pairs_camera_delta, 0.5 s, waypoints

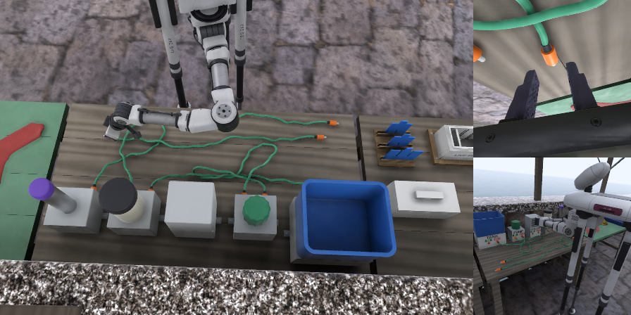R -510 -102 1420, -50 24 83, -23 89 -40, 34. Base. Camera 2139, 2 -40 -92

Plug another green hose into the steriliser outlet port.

position x=-23 y=+16 z=+51 rotation rx=+0.1 ry=-0.7 rz=-1.5 | base forward=+0 left=+0 turn_left=+0.0
